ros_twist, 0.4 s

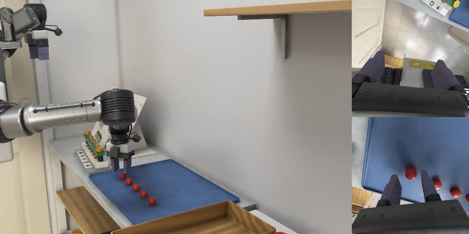R 455 -225 49, 0 0 -100, 49 -87 0, 41. L 309 140 468, 0 0 -100, 0 -100 0, 94. Base. Camera -292 -1592 596, 58 78 -22, 80 -60 -3

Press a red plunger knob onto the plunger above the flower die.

right_twist: {linear: {x: 0.002, y: -0.002, z: -0.031}, angular: {x: 0.00, y: 0.00, z: 0.00}}
right_gripper: {position: 0.041}
left_twist: {linear: {x: 0.000, y: 0.000, z: 0.000}, angular: {x: 0.00, y: 0.00, z: 0.00}}
left_gripper: {position: 0.094}
cmd_vel: {linear: {x: 0.000, y: 0.000}, angular: {z: 0.000}}
